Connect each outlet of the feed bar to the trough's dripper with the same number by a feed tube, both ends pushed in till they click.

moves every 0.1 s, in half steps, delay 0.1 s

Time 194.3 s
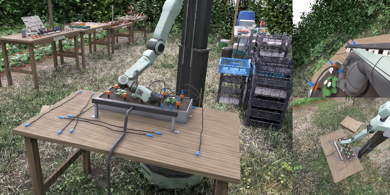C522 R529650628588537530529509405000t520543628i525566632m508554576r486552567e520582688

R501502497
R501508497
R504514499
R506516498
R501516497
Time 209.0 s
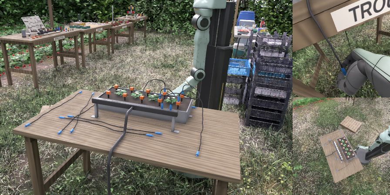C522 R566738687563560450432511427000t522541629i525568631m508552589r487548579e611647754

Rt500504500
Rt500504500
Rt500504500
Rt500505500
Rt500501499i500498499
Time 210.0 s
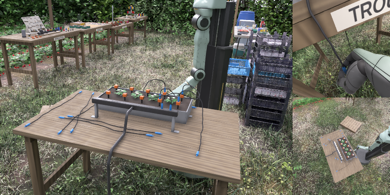C522 R566738687563560450432511427000t523547628i525561630m508552585r487548576e611647754

Ri501496498m500500496r500500497
Rt501506497i501495497m500500496r500501497
Rt501507497i501494497m500500496r500501497
Rm500500497r500501497
hold
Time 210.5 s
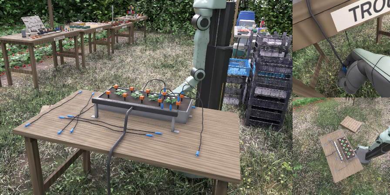C522 R566738687563560450432511427000t522547628i525561630m508552579r487549571e611647754

Rt501503498i500499498m500500502r500500501
Rt500494500i499509500m500498505r500499507
Rt500488502i498515500m500500508
Rr500499507
Rt500494500m499502507r500500505
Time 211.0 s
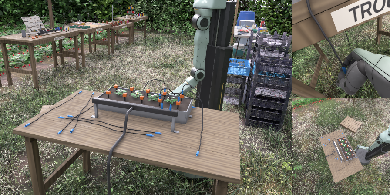C522 R566738687563560450432511427000t522542629i524570630m508551583r487549575e611647754

hold
hold
R500498500m500500501
R499494503
R497490503
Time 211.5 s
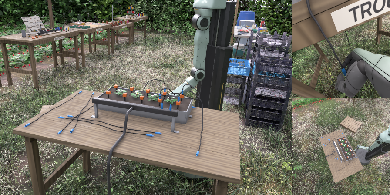C522 R566738687563560450432511427009t522536629i523577630m508553590r487549580e611647754

hold
hold
hold
Rt500503500i500497500
Rt500505500i500495500
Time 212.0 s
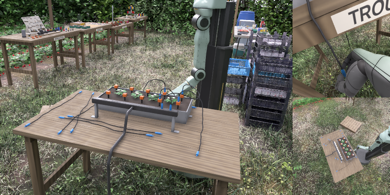C522 R566737687563560450432511427009t522536629i523577630m508552590r487549580e612647754

hold
Ri500495500
Ri500495500
Rt500502500i501495500
Rt500503500i501495500
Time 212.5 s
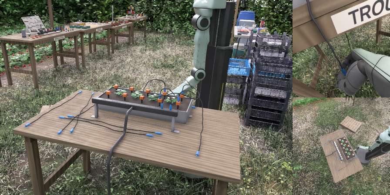C522 R566737687563560450432511427001t522541629i524569631m508552590r487549580e612647754

Rt500504500i501495500
Rt500504500i500495500
Rt500504500i500497500
Rt500504500
Rt500500499
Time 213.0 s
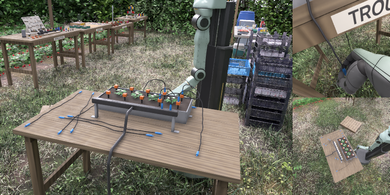C522 R566737687563560450432511427000t522546629i525563631m508552590r487549580e612647754

Rt501502498i501496498m500500499r500500499
Rt501505496i501494496m500500496r500500496
Rt501507497i501493496
Rm500500496r500500496
Rt501507497i501494497m500500496r500500497
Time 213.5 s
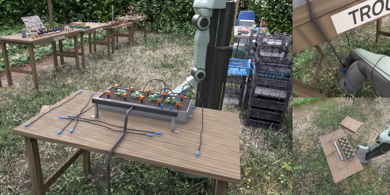C522 R566737687563560450432511427000t522547628i526560629m508553586r487549576e612647754

Ri501495497m500500496r500500497
Rm500500496r500500497
Rm500500496r500501497
Rm500500496r500501497
Rm500500497r500501497
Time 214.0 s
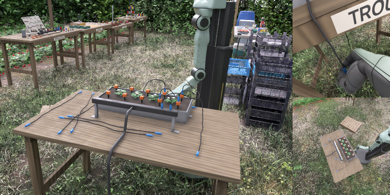C522 R566737687563560450432511427000t522547628i525561630m508553579r487549571e612647754

Rt501505497i501497497m500500499r500500499
Rt500499499i499504500m500499503r500499504
Rt500491502i498513501m500499509r500499507
Rt500488503i498514501m500500507r500499507
Rt500491501m500500504r500500506
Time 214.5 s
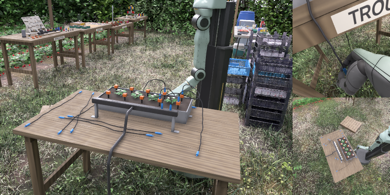C522 R566737687563560450432511427000t522542629i524570630m508552584r487549575e612647754

Rm500500503r500500504
Rm500500503
Ri500501500m500501504
R498498501m500501502
R497498503
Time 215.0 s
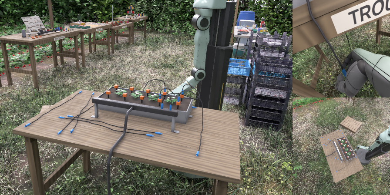C522 R566737687563560450432511427010t522536629i523577631m508552589r487549580e612647754

R495500504
hold
hold
Rt500502500i500498500
Rt500505500i500495500
hold
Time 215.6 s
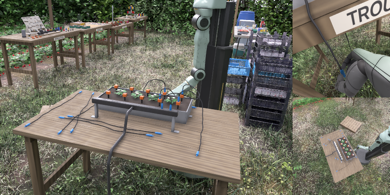C522 R565737688563560450432511427009t522536629i523577631m508553589r487549580e612647754

Ri501495500
Ri501495500
Ri501495500
Rt500503500i500495500
Rt500504500i500495500
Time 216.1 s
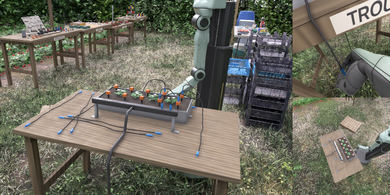C522 R565737688563560450432511427001t522541629i525569631m508553589r487549580e612647754

Rt500501499i500499499
Rt501503497i501496497m500500498r500500498
Rt501506496i501494496m500500496r500500496
hold
Rt501507498i501493497m500500496r500500496
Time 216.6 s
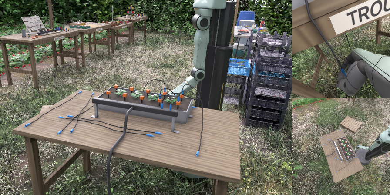C522 R565737688563560450432511427000t522542628i525567630m508553588r487549578e612647754

Rm500500496r500500497
Rm500500496r500500497
Rt501506498i501495497m500500496r500501497
Rt500503499i500497499m500500496r500501497
Rt500503499
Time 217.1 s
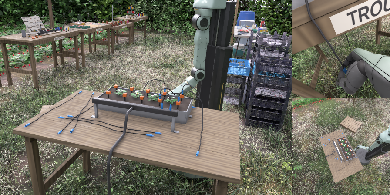C522 R565737688563560450432511427000t523547627i526562628m508553581r487549572e612647754

Rt500499500i500501500m500500501r500499501
Rt500494501i499509501m500498505r500499506
Rt500490503i498514502m500500509r500499507
Rt499491501i498512501m500501506r500500507
Rt500495500m499501506
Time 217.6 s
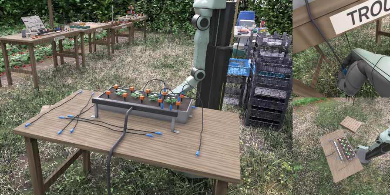C522 R565737688563560450432511427001t523541628i524570630m508551584r487548576e612647754

Ri500502500m499500503
Rt500499500m500500502
R499500503
R489508512
R478518523
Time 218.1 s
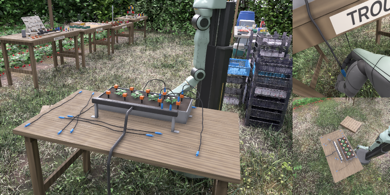C522 R565737688563560450432511427010t522536629i524577630m508552589r487549580e612647754

R473520526
R474520528
R474522528
R477520525
R486512514503500501500
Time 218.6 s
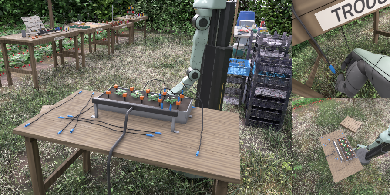C522 R558742695563560450432511428010t522536629i524577630m508552589r487549580e601647752

R495504504
hold
hold
R507492491
R517484483498498501500
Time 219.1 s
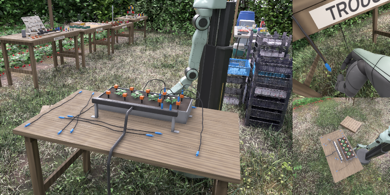C522 R556744697562560450432511428010t522536629i524577630m508552589r487549580e598647752

R521480480496498501500
R521480480
R521482480497498499500
R519484483496498499500
R511490490
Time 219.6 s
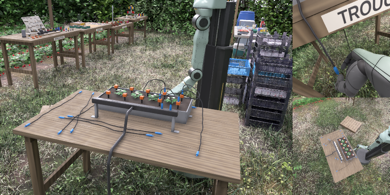C522 R562739692563560451433510426010t522536629i524577630m508552589r487549580e606647753

R503496497
hold
hold
R507498495502500499500
R512496492504500501500
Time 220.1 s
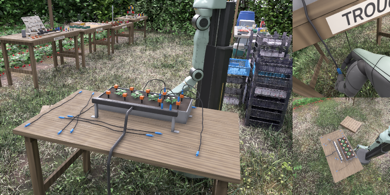C522 R563737691563559450433508426010t522536629i524577630m508552589r487549580e608647753

R509498495
hold
hold
Rt500502500i500498500
Rt500505500i500495500
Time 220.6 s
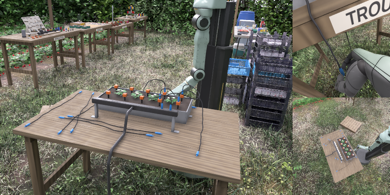C522 R565737690563560451433510426010t522536629i524577630m508552589r487549580e611647753

hold
Ri501495500
Ri501495500
Rt500501500i501495500
Rt500498500i499500500
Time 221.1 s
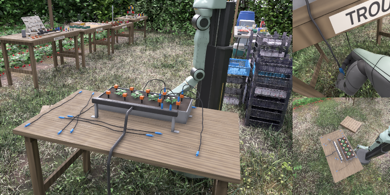C522 R565737690563560451433510426002t522541629i525570631m508552589r487549580e611647753

Rt500501499i500498499m500500499r500500499
Rt501505497i501496497m500500496r500500496
Rt501507497i501494496
Ri501495497m500500496r500500496
Rt501506498i501494498m500500496r500500497
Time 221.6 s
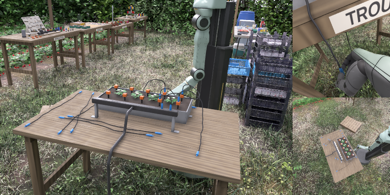C522 R565737690563560451433510426000t522541628i525568630m508553586r487549576e611647753

Rm500500496r500500497
Rm500500496r500500497
Rt500507498i501493497m500500496r500501497
Rt500505498i501495498m500500498r500500498
Rt500502499i500498499m500500501r500500501
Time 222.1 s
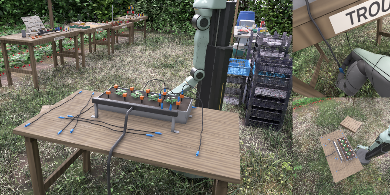C522 R565737690563560451433510426000t522542628i525567630m508553580r487549571e611647753

Rt501500500i500500499m500500503
Rt501499500i500501500m500500502r500500502
hold
Rt500499500i500501500
Rt500497499i500503499
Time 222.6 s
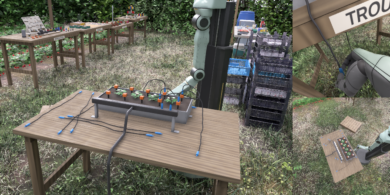C522 R565737690563560451433510426002t523540628i524569631m508553581r487549573e611647753

Rt500493500i499508499m500500503r500500502
Rt500495500i499507500m500500505r500499504
Rt499498501m500500506r500499505
R499498498t500501501r500500504
R499496498m500500503
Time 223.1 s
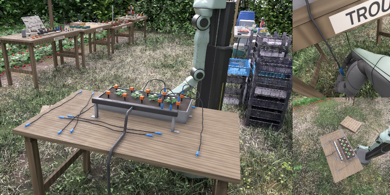C522 R565737690563560451433510426011t523534628i524577630m508552585r487548576e611647753

R500494500t500501500
Rr500500501
R500498500
Rt500501500i500499501
Rt500504500i500496501
Rt500504500i501495500
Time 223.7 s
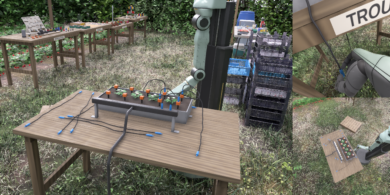C522 R564736689563560451433510426010t522536629i523577631m508552589r487548580e611647753

Ri501494500
Rt500502500i501494500
Ri500495500
Rt500502500i501494500
Rt500500499i500498499
